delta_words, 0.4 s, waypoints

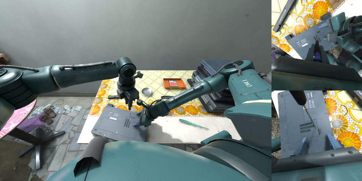R 7 533 279, -55 82 16, 26 -2 97, 66. L -36 382 289, 0 100 1, 58 1 -81, 17. Base. Head -20 45. Camera 573, 0 71 71, 100 0 0

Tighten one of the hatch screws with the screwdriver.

R down 3 tipaway 1 cw 1 open 1 L left 1 down 4 away 4 cw 57 close 17 B500500500
